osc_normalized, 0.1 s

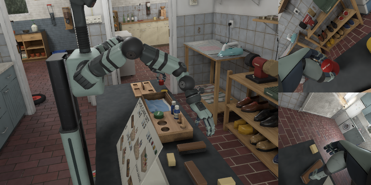R 563 -468 199, 0 0 -100, 40 -92 0, 76, tips 13 -5 105, 18 84 105, 3 84 105, -11 84 102. L 557 493 72, 0 0 -100, -97 -26 0, 37, tips 13 -14 105, 18 -64 105, 3 -64 105, -11 -58 103. Base. Camera 251 -1259 728, 6 92 -39, 99 -10 -8

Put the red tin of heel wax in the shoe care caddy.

[0.000, 0.000, 0.000, 0.000, 0.000, 0.000, -0.89, 0.000, 0.000, 0.000, 0.000, 0.000, 0.000, 0.000, 0.000, 0.000, 0.000, 0.000, 0.000, -0.009, -0.026, 0.061, -0.001, 0.001, -0.014, 0.43, 0.002, -0.013, -0.005, 0.004, 0.012, 0.001, 0.000, 0.000, 0.000, 0.000, 0.000, 0.000, 0.000, 0.000, 0.000]
